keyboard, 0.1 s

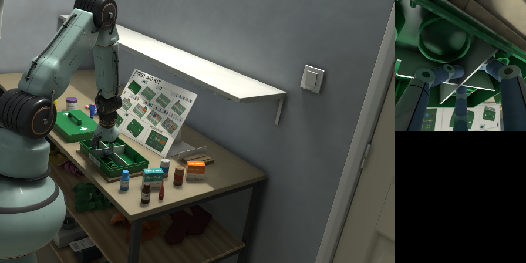R -266 743 1501, -5 94 32, -62 -28 73, 21, tips 0 -3 142, 23 14 148, -22 15 149. Base. Camera 779, 5 38 93, 99 -14 0

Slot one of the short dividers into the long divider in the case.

> x3 thumb 0 3 -2
